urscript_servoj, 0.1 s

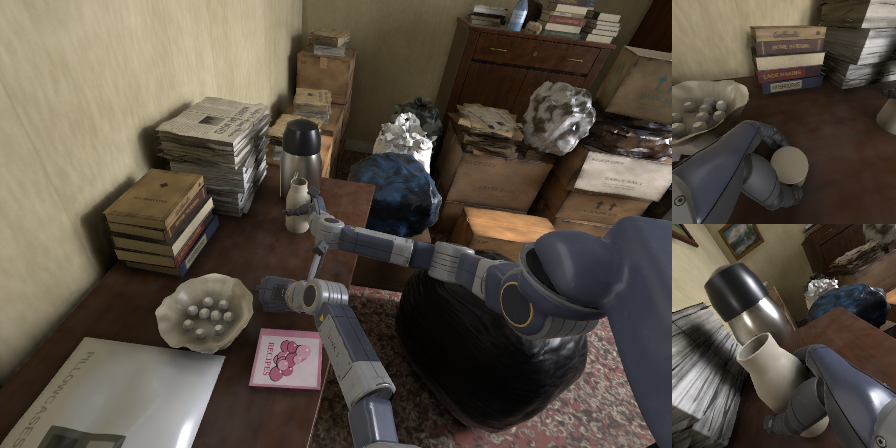R joints 73 57 -76 68 -15 -57 155, 565 -672 78, 83 -40 -39, -43 -90 0, 73, tips 15 3 124, 21 92 126, 4 90 125, -12 93 122, -28 98 105. L joints -46 70 -47 22 16 -42 87, 529 -385 24, 0 -58 -81, -100 0 0, 56, tips 15 -10 124, 24 -82 126, 6 -81 125, -10 -40 66, -21 -39 60. Torso joints 439. Camera 394 149 676, 4 -79 -62, -99 -12 10
servoj([1.2716, 0.9917, -1.3268, 1.1852, -0.2617, -1.0015, 2.7053]) # right
rq_move(61) # right
set_thumb([0.015, 0.003, 0.124]) # right
set_index([0.021, 0.092, 0.126]) # right
set_middle([0.004, 0.090, 0.125]) # right
set_ring([-0.012, 0.093, 0.122]) # right
set_little([-0.028, 0.098, 0.105]) # right
servoj([-0.7982, 1.2214, -0.8236, 0.3872, 0.2801, -0.7316, 1.5219]) # left
rq_move(106) # left
set_thumb([0.015, -0.010, 0.124]) # left
set_index([0.024, -0.082, 0.126]) # left
set_middle([0.006, -0.081, 0.125]) # left
set_ring([-0.010, -0.040, 0.066]) # left
set_little([-0.021, -0.039, 0.060]) # left
set_torso([0.439])

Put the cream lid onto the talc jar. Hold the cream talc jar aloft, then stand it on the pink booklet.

rq_move(82) # right
set_thumb([0.015, 0.008, 0.124]) # right
set_index([0.021, 0.089, 0.126]) # right
set_middle([0.004, 0.085, 0.125]) # right
set_ring([-0.012, 0.088, 0.122]) # right
set_little([-0.027, 0.093, 0.107]) # right
rq_move(111) # left
set_index([0.024, -0.079, 0.126]) # left
set_ring([-0.011, -0.040, 0.066]) # left
set_little([-0.021, -0.040, 0.059]) # left
